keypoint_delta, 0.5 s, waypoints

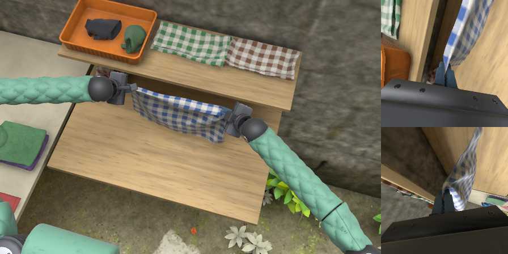R 132 1379 786, -39 60 70, -41 56 -72, 3. L -215 1379 885, 36 78 52, -15 60 -79, 3. Base. Camera 1705, 0 89 46, 100 -1 0

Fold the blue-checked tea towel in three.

R502539526522475525519486525 L508544523506476532504471527 B500500500
